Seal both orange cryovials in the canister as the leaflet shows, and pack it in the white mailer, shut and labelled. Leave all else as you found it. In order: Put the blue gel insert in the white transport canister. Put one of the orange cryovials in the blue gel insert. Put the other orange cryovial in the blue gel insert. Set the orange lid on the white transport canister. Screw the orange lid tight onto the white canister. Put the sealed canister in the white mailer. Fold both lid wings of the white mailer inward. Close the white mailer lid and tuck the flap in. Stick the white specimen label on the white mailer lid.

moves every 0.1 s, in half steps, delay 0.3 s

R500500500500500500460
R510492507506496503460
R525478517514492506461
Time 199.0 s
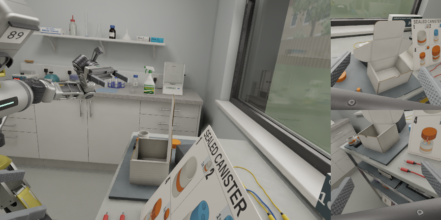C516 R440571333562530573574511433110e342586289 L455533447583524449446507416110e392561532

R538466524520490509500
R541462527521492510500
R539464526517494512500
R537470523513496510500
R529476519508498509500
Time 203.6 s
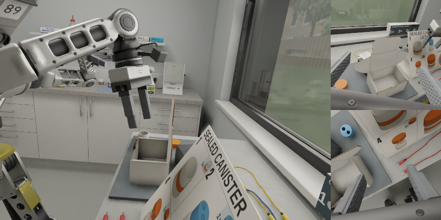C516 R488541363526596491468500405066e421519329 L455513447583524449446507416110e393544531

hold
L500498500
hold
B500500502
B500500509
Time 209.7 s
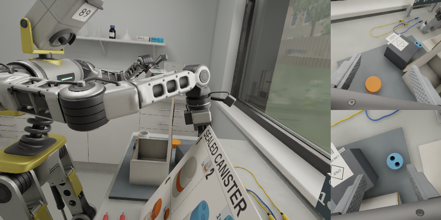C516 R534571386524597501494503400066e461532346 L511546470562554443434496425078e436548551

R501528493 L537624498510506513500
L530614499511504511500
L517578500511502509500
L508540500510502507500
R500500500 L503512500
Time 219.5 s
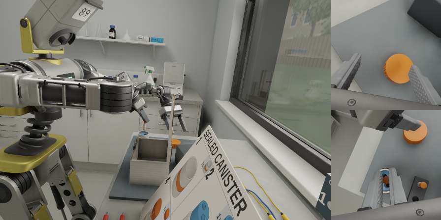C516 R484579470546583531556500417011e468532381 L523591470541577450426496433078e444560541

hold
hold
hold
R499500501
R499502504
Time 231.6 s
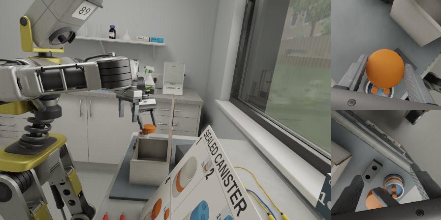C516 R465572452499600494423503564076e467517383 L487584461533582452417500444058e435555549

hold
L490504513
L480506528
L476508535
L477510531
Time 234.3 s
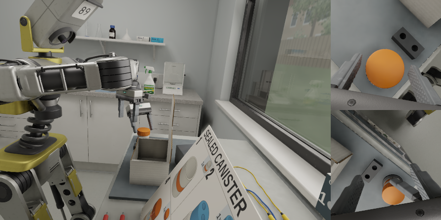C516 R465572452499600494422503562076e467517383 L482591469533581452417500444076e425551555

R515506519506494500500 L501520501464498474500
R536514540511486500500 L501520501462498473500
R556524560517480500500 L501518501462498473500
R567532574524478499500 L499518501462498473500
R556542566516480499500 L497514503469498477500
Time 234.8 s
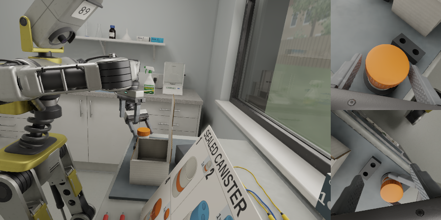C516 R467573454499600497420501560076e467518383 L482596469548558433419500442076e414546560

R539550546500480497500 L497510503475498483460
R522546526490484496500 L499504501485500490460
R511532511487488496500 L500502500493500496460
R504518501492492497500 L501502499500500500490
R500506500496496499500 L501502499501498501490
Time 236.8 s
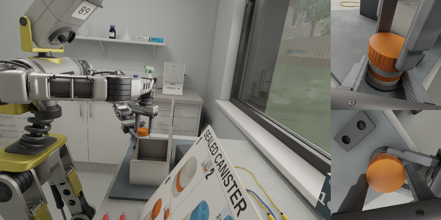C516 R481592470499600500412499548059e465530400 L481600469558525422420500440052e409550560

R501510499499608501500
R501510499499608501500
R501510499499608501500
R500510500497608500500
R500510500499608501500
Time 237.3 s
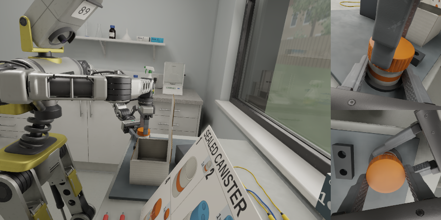C516 R481592470500600501478499598059e465530400 L481600469558525422420500440052e409550560

R500510500499608501500 L500502500
R500510500499608501500
R500510500499608501500
R500510500500608503500
R501510501500608503500
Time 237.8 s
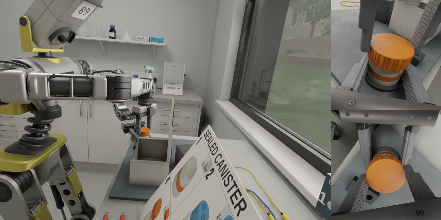C516 R481592470501600501568499573059e465529400 L481600469558525422420500440052e409550560

R501508501500608503500
R501508501500608503500
R501508501500608503500
R501508501500608503500
R501508501503608503500
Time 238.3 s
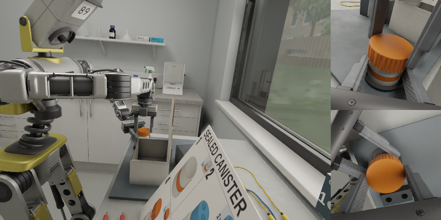C516 R481592470501600500599499485059e465529400 L481600469558525422420500440052e409550559

R501508501503608503500
R501508501503608503500
R501508501503608500500
R501508501503608500500
R501508501503608500500
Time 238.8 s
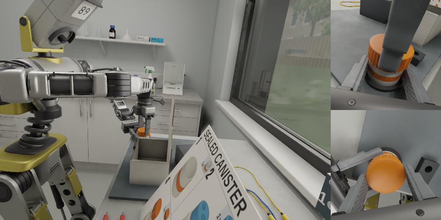C516 R481592470500600499543499410059e464528401 L481600469558525422420500440052e409550560

R501508501503608500500
R501508501503608500500
R503508500503608500500
R503508500501608499500
R503508500501602499510
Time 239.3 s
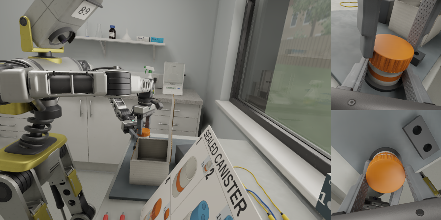C516 R481592470500600499450499414059e464527401 L481600469558525422420501440052e409551559

R503508500501576499500
R501506501501546499500
R500500500501520499500
hold
hold
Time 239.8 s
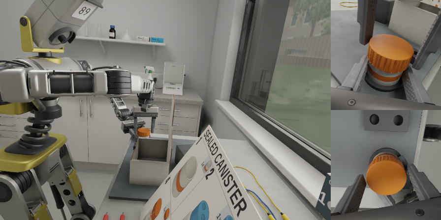C516 R481594470499600500402499478069e464526401 L481600469558525422420500440052e409551560

hold
R500500500499454499500
R500498500499408499500
R499500501500388500500
R501500501500386500500
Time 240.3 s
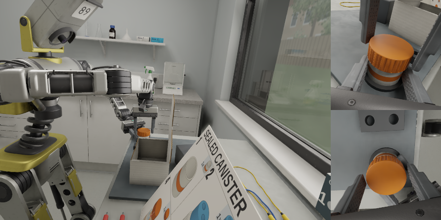C516 R481593470500600500402500480069e464526401 L481600469558525422420500440052e409551559

R500500500500386500500
R500500500500386500500
R500500500500386500500
R500500500500386500500
R500502500500388500500
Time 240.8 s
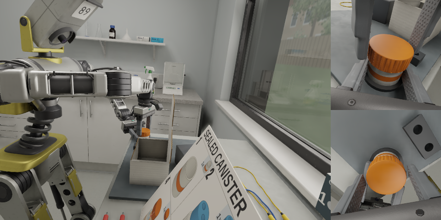C516 R481593470500600500465500406069e464527401 L481600469558525422420500440052e409551559

R500502500500388500500
R500500500500386500500
R500500500500386500500
R500500500500386500500
R501500501500386500500
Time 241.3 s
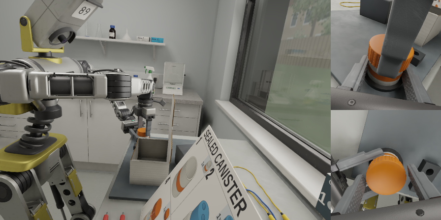C516 R481593470500600500563500422069e465529400 L481600469558525422420500440052e409551559

R501500501500386500500
R500500500500386500500
R500500500500386500500
R500500500500386500500
R500500500500386500500
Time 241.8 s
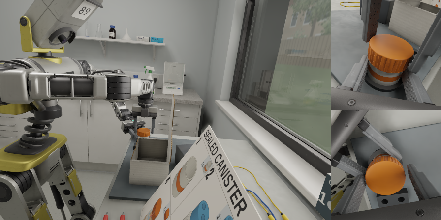C516 R481593470500600500599500515069e464529401 L481600469558525422420500440052e409551559

R500502500500386500500
R501502499500388500500
R501500499500388500500
R500500500500386500500
R500500500500396500481
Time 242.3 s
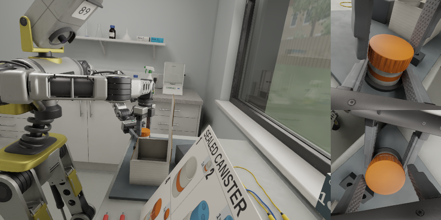C516 R481593470500600500537500593069e465530400 L481600469558525422420500440052e409551559

hold
R500502500500502500500
R500502500500558500500
R500502500500594500500
R500502500500612500500
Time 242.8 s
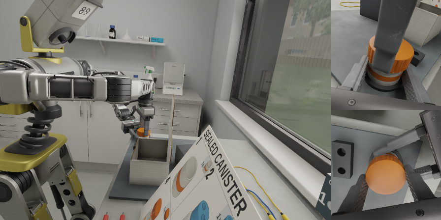C516 R481593470500600500463500593058e465531400 L481600469558525422420500440052e409551559

R500502500500614500500
R500502500500614500500
R501502501500614500500
R501502501501614501500
R501502501501614501500
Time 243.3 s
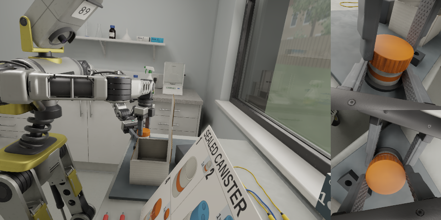C516 R481593470500600500548500587058e465530400 L481600469558525422420500440052e409551559

R501502501500614500500
R501502501500614500500
R501502501500614500500
R501502501500614500500
R501502501500614500500
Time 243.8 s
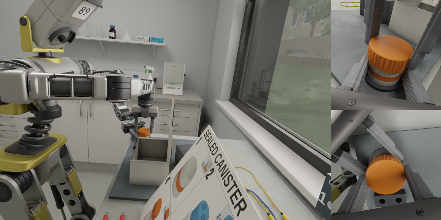C516 R481594470500600499600500502058e465530400 L481600469558525422420500440052e409550559

R501502501501616499500
R501502501501616499500
R501502501500614500500
R503502500500614500500
R503502500500614500500
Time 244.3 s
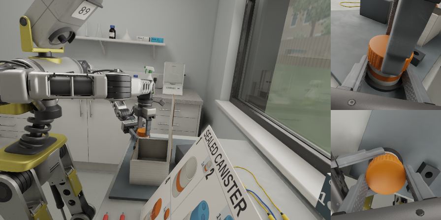C516 R481594470500600500552500415058e465529400 L481600469558525422420500440052e409551559

R503502500500614500500
R503502500500614500500
R503502500500614500500
R503502500500610500500
R504502499501576499500 L501502501501498501490
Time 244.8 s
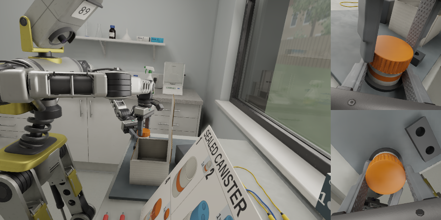C516 R481594470500600500453500412058e464528401 L481600469558525422420500440052e409551559

L501500501500498500490
L503500503500496500490
L501500504
hold
hold
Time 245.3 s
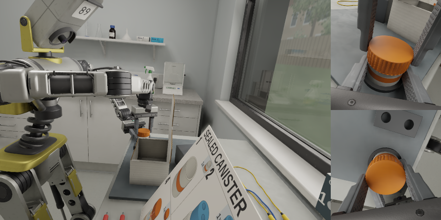C516 R481594470500600500412500453058e464527401 L481600469556525421419500442052e410550560

L501500504500496500524
R506498500500502500500 L500500506
R503480497500502500500
R500458492500496500500 L501498504
R500448477501468499500 L490492515
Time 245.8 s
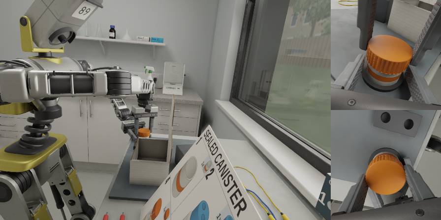C516 R481594470500600500411500455058e464527401 L481600469557525422419500441076e410550560

R500450466503434500500 L478484529500500500460
R502454456504410501500 L474476536500500500460
R503456452504398501500 L484468535501500499475
R505458445504394499500 L517452517510500493500
R506460441504394496500 L548436495519498487500
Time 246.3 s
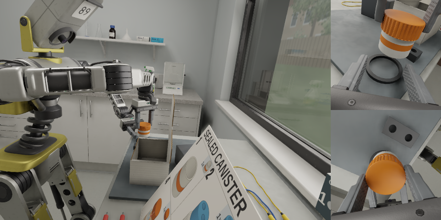C516 R481583465500600502429501429058e466522395 L478598474558526422420500440043e408545561

R508464442503406494500 L553438485518498490500
R508468448500418494500 L543454484514500495500
R508470451500422494500 L534466486510500496500
R511468442500412492500 L524476490507500499500
R515468429500402489500 L516484493
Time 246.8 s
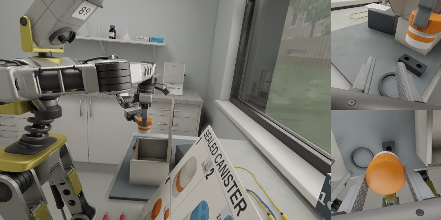C516 R483573450500600504512504401058e467518378 L485585475560531426421512440034e408535563

R516468425497396486500 L513488496503500500500
R515472427495394486500 L513488496
R516478431492396486500 L514488495503502500500
R518486435489398486500 L517486492504502501500
R518492441487398487500 L523478489506502503500e524500496
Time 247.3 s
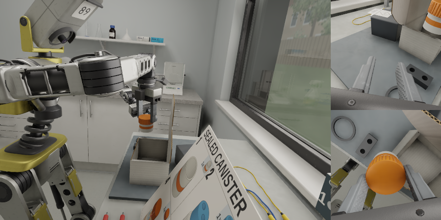C516 R486564433506600505583498445058e465516362 L491579473561534428421516441034e410538562

R518498446486398491500 L533466482507502504500e538496493
R515506455484398496500 L554442467513506507500
R513514462484398498500 L568428453517512514500
R513520470486398503500 L566430444521522521500
R512524478487400507500 L553440443524530527500
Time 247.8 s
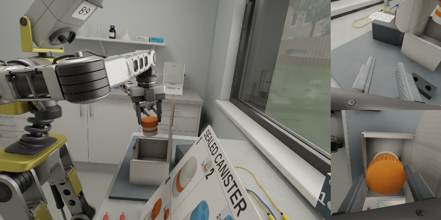C516 R490562417512599503593488535058e461517348 L497573469558539429419517443034e415539561

R507526485490406510500 L532462447528536529500
R504524490491414511500 L512484455531542526500
R500518494496432510500e504506507 L498504466532544519500
R500512497497452508500e503502506 L492514477531542515500
R500504500499476504500 L490516487525534512500
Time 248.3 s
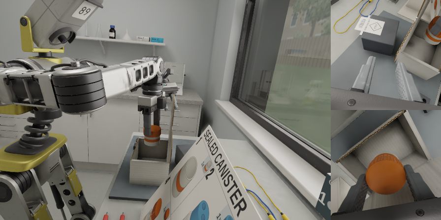C516 R493568410505600501531498595058e460521345 L511558455529564429405508469034e444543547

R500500500501492501500 L493510493518524507500
L497506497510512504500
R500498500500500500500
hold
hold
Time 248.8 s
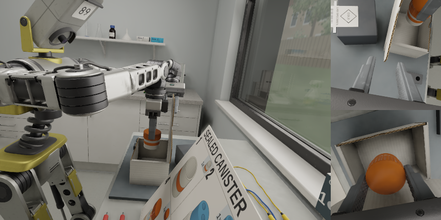C516 R493570409500600500501500600058e461523346 L509561450500581441400500501034e460539532

hold
R500504500
R499528501
R497554500
R499568499
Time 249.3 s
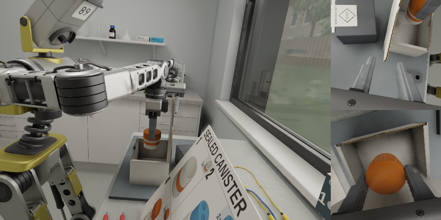C516 R493570410500600500501500600058e461523346 L509561450499581441400500501034e461538531

R500570500
R500564500
R500554500
R500540500
R500530500500500500512
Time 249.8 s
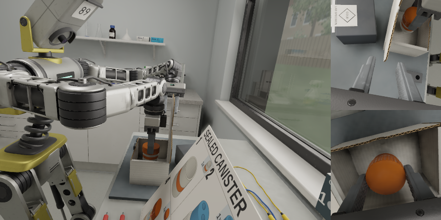C516 R493585410500600500501500600058e461529345 L509561450499581441400500501034e460538531

R500516500
R500506500
hold
hold
hold
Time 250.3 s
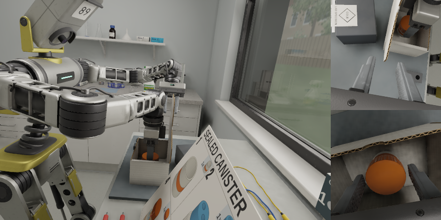C516 R493593410500600500501500600070e461534345 L509561450499581441400500501034e460538531

R500480500
R500458500
R500440500
R500432500
R500430500
R499430499500500500464
R496430493
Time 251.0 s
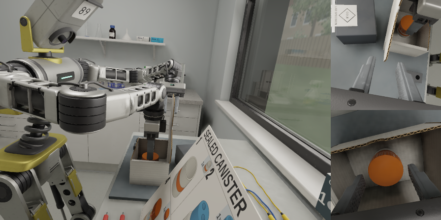C516 R493586410500600500501500600070e461531345 L509561450499581441400500501034e460538531

R492428483501510501500
R488426456504544501500e476462464
R490426426506580503500e458464437
R505432408507596504500e454472436
R527444404508600506500e457484444
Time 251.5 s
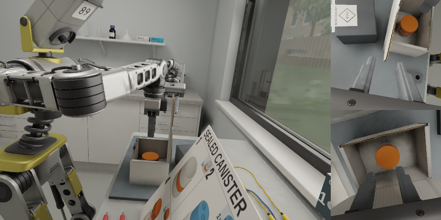C516 R492567408500600500504500600034e460522344 L509561450499581441400500501034e460538531

R548464414508600506500e469492463
R560484427508598506500e480494480
R561508451507592507500
R555526471507582507500
R538532491504564507500
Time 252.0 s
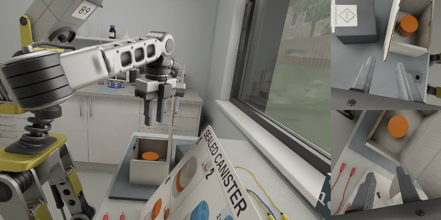C516 R496551386500600508577495564034e449516330 L509561450499581441400500501034e460538531

R521530499504546507500
R510516502501524504500
R504506501
hold
hold
